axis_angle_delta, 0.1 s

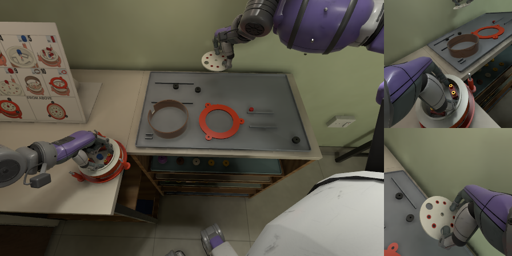R 513 -356 133, -1 0 -100, 99 -17 -1, 24, tips 16 20 107, 16 73 108, 7 44 67, -10 42 60. L 420 97 40, -19 -22 -96, -67 74 -4, 22, tips 16 -21 124, 15 -73 125, 7 -43 68, -10 -41 60. Base. Head -29 60. Camera 131 -33 532, 44 -25 -86, -49 -87 0

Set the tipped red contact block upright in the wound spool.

right position: 0.0 0.0 0.0; gripper: 2.0; thumb: 0.0 0.2 -0.1; index: 0.0 -0.3 -0.1; middle: 0.0 0.0 0.0; ring: 0.0 0.0 0.0
left position: 0.0 0.0 0.2; gripper: 2.1; thumb: 0.0 -0.1 0.0; index: 0.0 0.0 0.0; middle: 0.0 0.0 0.0; ring: 0.0 0.0 0.0
base: 0.0 0.0 0.0
head: -0.1 -0.1
